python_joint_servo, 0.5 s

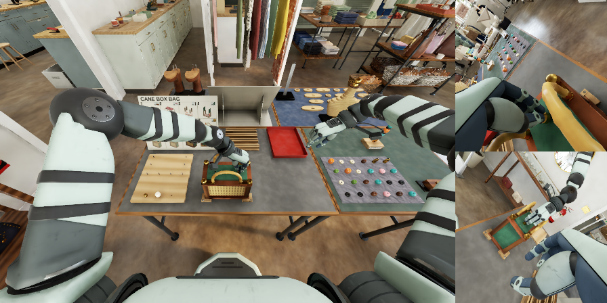R joints 127 44 23 65 11 -83 -122, 514 -329 252, -2 17 -98, -12 98 17, 18, tips 13 18 104, 13 61 106, 5 36 62, -8 34 56. L joints 123 6 37 95 -2 -23 -74, 469 -49 160, 0 1 -100, -2 100 1, 0, tips 13 -37 104, 20 -44 105, 5 -42 105, -9 -35 51. Torso joints 746. Base. Head 0 50. Camera 132 -2 682, 64 0 -77, 0 -100 0
right.servo_j([2.224, 0.769, 0.402, 1.139, 0.193, -1.453, -2.123])
right.gripper.move(0.018)
right.move_thumb(0.013, 0.018, 0.104)
right.move_index(0.013, 0.061, 0.106)
right.move_middle(0.005, 0.036, 0.062)
right.move_ring(-0.008, 0.034, 0.056)
left.servo_j([2.140, 0.101, 0.639, 1.661, -0.039, -0.407, -1.285])
left.gripper.move(0.000)
left.move_thumb(0.013, -0.037, 0.104)
left.move_index(0.020, -0.044, 0.105)
left.move_middle(0.005, -0.042, 0.105)
left.move_ring(-0.009, -0.035, 0.051)
torso.move(0.746)
base.move(0.000, 0.000, 0.000)
head.move(-0.001, 0.879)

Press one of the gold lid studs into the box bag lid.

right.servo_j([2.216, 0.766, 0.406, 1.129, 0.191, -1.458, -2.122])
right.move_thumb(0.013, 0.018, 0.105)
right.move_ring(-0.008, 0.034, 0.055)
left.servo_j([2.124, 0.097, 0.633, 1.652, -0.041, -0.404, -1.291])
left.move_thumb(0.014, -0.045, 0.102)
left.move_index(0.019, -0.041, 0.104)
left.move_middle(0.005, -0.039, 0.103)
left.move_ring(-0.009, -0.035, 0.050)
head.move(0.001, 0.879)
